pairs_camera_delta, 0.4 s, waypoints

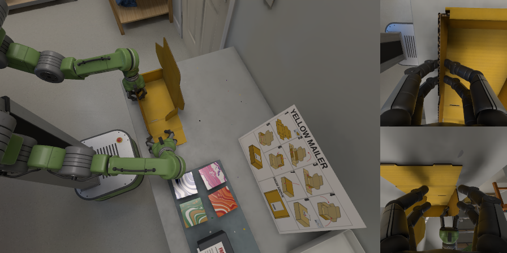R -135 53 881, -29 -33 90, -92 35 -17, 54, tips 19 -35 147, 18 35 146, -18 35 147, -18 -35 147. L -259 -154 968, -8 39 92, 93 -30 21, 0, tips 19 6 145, 18 -7 146, -18 -7 146, -18 5 145. Base. Camera 885, 3 -37 -93

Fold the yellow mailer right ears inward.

R: position x=-31 y=-30 z=+13 rotation rx=-0.5 ry=-0.2 rz=-4.2 grip=+1 thumb thumb_x=+0 thumb_y=+0 thumb_z=+0 index index_x=+0 index_y=+0 index_z=+0 middle middle_x=+0 middle_y=+0 middle_z=+0 ring ring_x=+0 ring_y=+0 ring_z=+0 | L: position x=-1 y=+2 z=+3 rotation rx=-0.1 ry=-0.3 rz=+0.1 thumb thumb_x=+0 thumb_y=-26 thumb_z=-16 index index_x=+0 index_y=+38 index_z=-28 middle middle_x=+0 middle_y=+38 middle_z=-28 ring ring_x=+0 ring_y=-37 ring_z=-27 | base forward=+0 left=+0 turn_left=+0.0
